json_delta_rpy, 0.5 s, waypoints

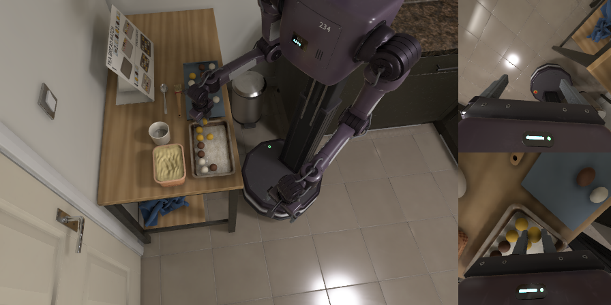R 358 -291 868, -8 -3 -100, -98 -16 8, 27. L 423 240 911, 0 0 -100, 0 -100 0, 110. Base. Camera 824 379 2014, -33 -36 -87, -74 68 1

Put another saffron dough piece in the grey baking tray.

{"right": {"position": {"x": 71.8, "y": 131.4, "z": 2.0}, "rotation": {"roll": 1.3, "pitch": -4.0, "yaw": -4.1}, "grip": 0.23}, "left": {"position": {"x": 0.0, "y": 0.0, "z": -0.1}}}
